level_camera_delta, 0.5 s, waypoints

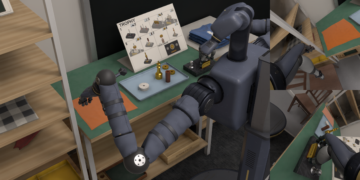R 335 1078 1707, -12 98 16, -82 -1 -57, 40, tips 15 9 125, 15 83 126, 6 45 63, -10 42 56, -22 41 51. L -213 909 1139, 0 100 0, 71 0 -70, 96, tips 15 12 123, 21 -106 124, 4 -106 125, -13 -107 122, -28 -104 102. Base. Camera 1918, -4 59 81, 100 6 0

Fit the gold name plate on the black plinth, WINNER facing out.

R500507500500500501485t501514499i501485499m500500500r500499501l500500500 L500500499 B500500500
